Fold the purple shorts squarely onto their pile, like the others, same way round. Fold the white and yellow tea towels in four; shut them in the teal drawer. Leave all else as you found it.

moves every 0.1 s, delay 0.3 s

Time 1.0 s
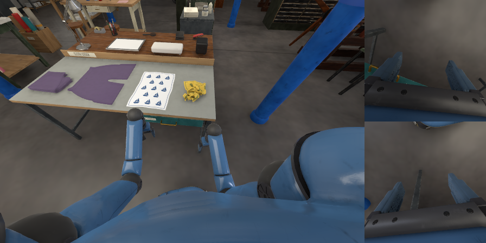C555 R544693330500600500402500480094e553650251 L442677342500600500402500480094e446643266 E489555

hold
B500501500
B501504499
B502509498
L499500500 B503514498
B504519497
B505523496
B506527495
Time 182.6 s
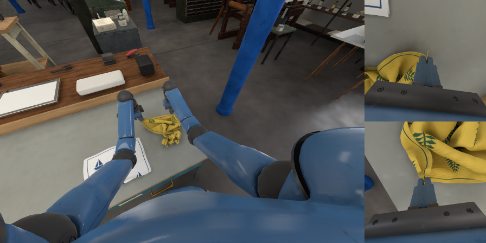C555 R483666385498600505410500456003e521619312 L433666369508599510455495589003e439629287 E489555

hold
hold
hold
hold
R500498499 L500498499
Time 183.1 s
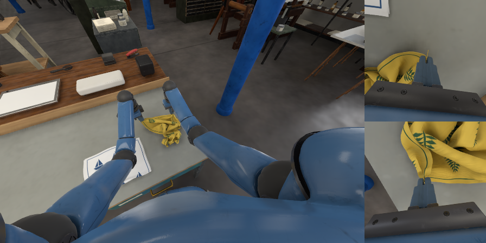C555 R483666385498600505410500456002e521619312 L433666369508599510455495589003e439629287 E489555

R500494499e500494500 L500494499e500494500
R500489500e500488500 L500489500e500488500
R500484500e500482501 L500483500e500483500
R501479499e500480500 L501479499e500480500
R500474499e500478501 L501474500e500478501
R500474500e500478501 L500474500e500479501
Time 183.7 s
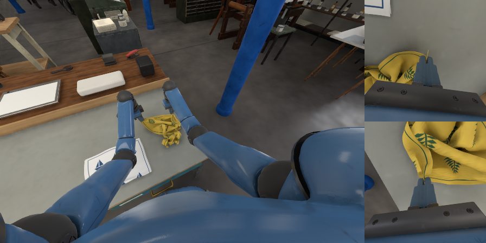C556 R483666385498600504410500456002e521618312 L433666369508599510455495589003e439629287 E489555

R500477500e500479501 L500477500e500479501
R500480500e500480500 L500480500e500480500
R500480500e500480500 L500480500e500480500
R500481500e500480500 L500480499e500480500
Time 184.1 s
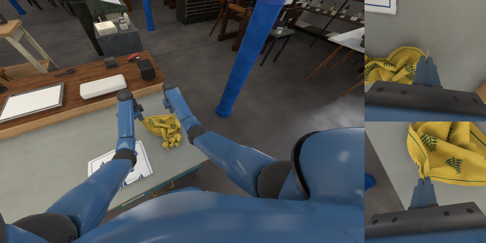C555 R483664385498600505410500456002e521618313 L433664369508599510455495589003e439629288 E489555

R500480500e500480500 L500480499e500480500
R500479499e500480500 L500480499e500480500
R500478499e500480500 L500479500e500479500
R500480500e500479500 L500479500e500479500
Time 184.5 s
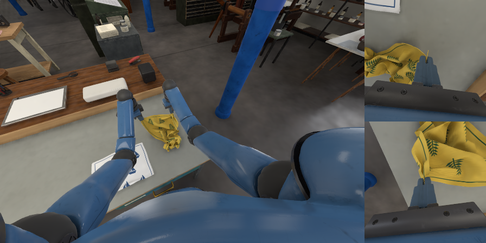C555 R483664385498600505410500456002e521618313 L433664369508599510455495589003e439629287 E489555

R500480500e500479500 L500480500e500480500
R500480500e500480500 L500481500e500480500
R500480499e500480500 L500480500e500480500
R501480499e500480500 L500479500e500480500
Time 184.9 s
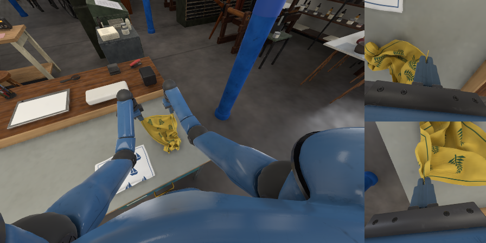C555 R483664385498600505410500456002e521618313 L433664369508599510455495589003e439629288 E489555

R500480500e500480500 L500479499e500480500
R500481500e500480500 L500480499e500481499
R500483500e500480500 L500484500e500481499
R500489499e501484499 L500490500e500484499
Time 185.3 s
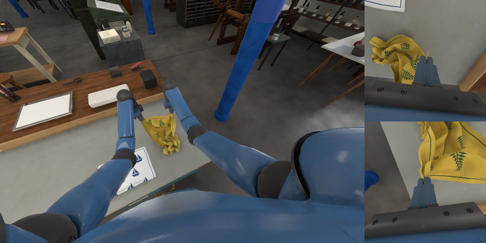C555 R483664385498600504410500456002e521618312 L433664369508599510455495589003e439629288 E489555

R500495499 L500495500
hold
hold
hold
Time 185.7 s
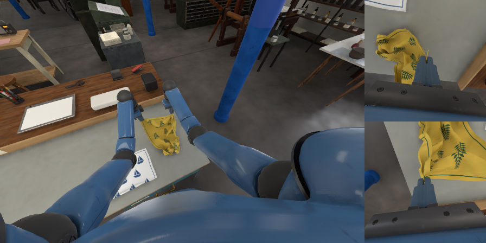C555 R483665385498600505410500456002e521618312 L433666369508599510455495589003e439629287 E489555

hold
hold
hold
hold
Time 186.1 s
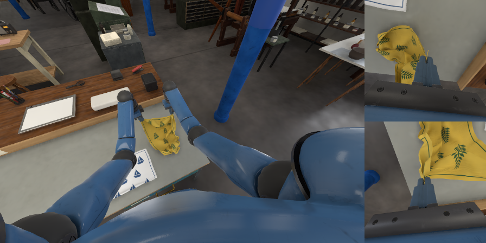C556 R483666385498600505410500456002e521619312 L433666369508599510455495589003e439629287 E489555

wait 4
R500498500500499500500 L500498499
R500497500501497500500 L500497499501500501500
R501495500502495500500 L500495499
R501494500502493499500 L500493500502500501500
R500491502503490499500 L499491500503500502500
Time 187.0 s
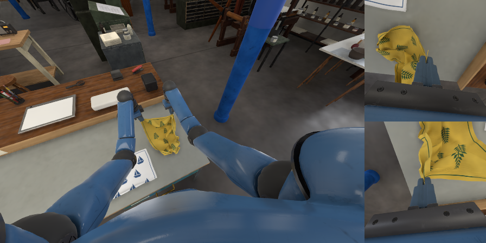C555 R483666385498600505411500455002e521619312 L433666369508599510455495589003e439629287 E489555

R499488502505488498500 L498489499503500503500
R500487502505487498500 L497488499503500503500
R500488501504487499500 L498487500503500503500
R500488502504487499500 L498487500503500503500
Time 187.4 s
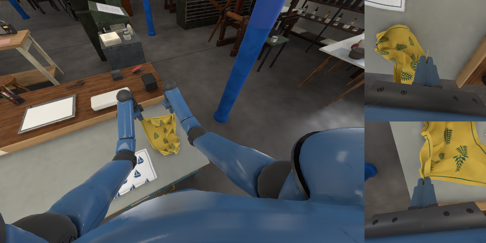C555 R483663386498600508416502446002e521619312 L433663369506599513455491589003e439630286 E489555

R499488502505487498500 L498487500503499503500
R499487502505486498500 L498487500503499503500
R499487502505486498500 L498487500503500503500
R499486502504487499500 L497487500503500503500
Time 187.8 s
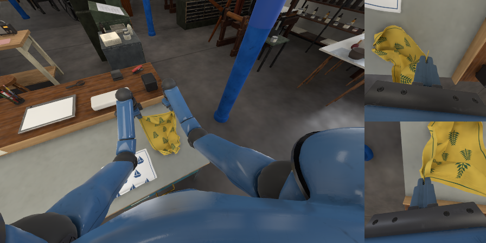C555 R483658387497599514429508430002e521621310 L432658369501598517456485589003e440631286 E489555

R499486502504487499500 L497486500503500503500
R499486503505486497500 L498486501504500502500
R499486503506485496500 L498486501504500501500
R499485503507484495500 L498485501505500501500
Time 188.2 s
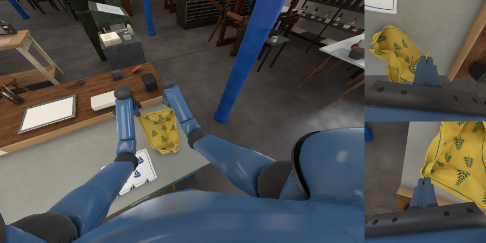C555 R482653388497598521443515419002e521622309 L431653369497598522456479588003e441631285 E489555

R499485503506484495500 L497484501506500501500
R500484503506484495500 L497484501505500501500
R500483504506484495500 L497484501505500501500
R499484504506484495500 L497484502505500501500
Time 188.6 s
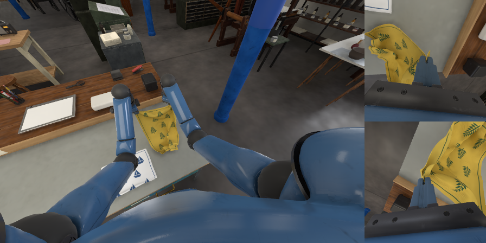C555 R482646389496596529466526410002e520622308 L430646370494596528457472586003e441631285 E489555

R499484504507484495500 L497485502505500501500
R499484504507484495500 L497484502505500501500
R498484503506484495500 L497484502505500501500
R498485503506484495500 L497484502506500501500
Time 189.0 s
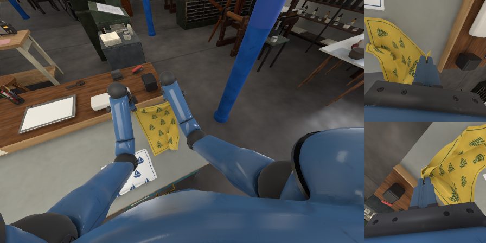C555 R482639391495593536491536407002e520622308 L428639370493593536457465583003e440631285 E489555

R498485504506484495500 L497485501506500501500
R499485504506485494500 L497485501505500501500
R499485503506487493500 L497486501504500501500
R499486503506487492500 L497486501504500501500
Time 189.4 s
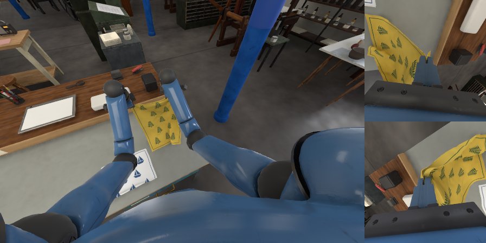C555 R481632392492590544517544412002e520622308 L427632371492590544458457580003e440631285 E489555

R499486504506487492500 L497486501504500501500
R499486504506488493500 L497486502504500501500
R499486503506488493500 L496486502504500501500
R499486503505487492500 L496486501504500501500
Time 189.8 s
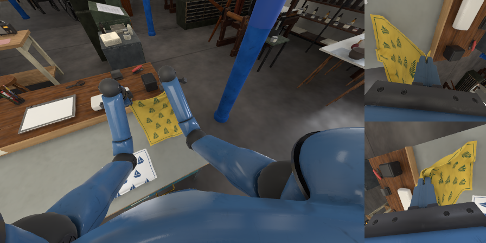C555 R480626394491586550540549423002e519621309 L425626372490586550459451577003e439631286 E489555

R498486503505487492500 L497486501504500501500
R498487503506487493500 L497487502504500501500
R499487503506487493500 L497487502504500501500
R499487503506488493500 L497487501504500501500
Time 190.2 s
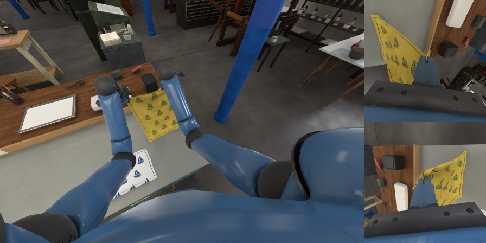C555 R480619396491583555560549437002e518620309 L424619373489583555459446574003e438630287 E489555

R499487503505488493500 L498487501504500501500
R499488503505489493500 L498488501504500500500
R499488503505491493500 L497488501503500500500
R499489503504492493500 L497489500503500501500
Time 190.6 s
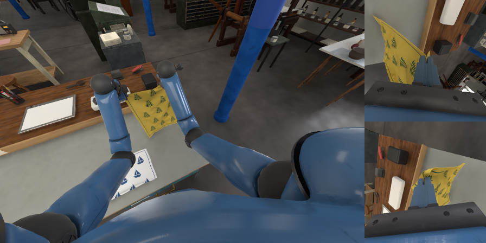C555 R479614397489579560575546452002e518619310 L423614374488580559460441571003e438629288 E489555

R499489503504492493500 L498489500503500501500
R500489502504492493500 L498489501
R500488502504492493500 L498489501502499500500
R500489503504491493500 L498489501503499501500
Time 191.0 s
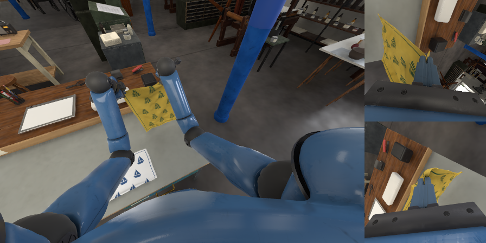C555 R479609399488576564587540470002e517618311 L421609374488576564461437567003e437628289 E489555

R499490503504491492500 L498489500503500501500
R500490502505492493500 L499489500503500501500
R499490502505492493500 L498490501503500501500
R500492502503493494500 L498492501
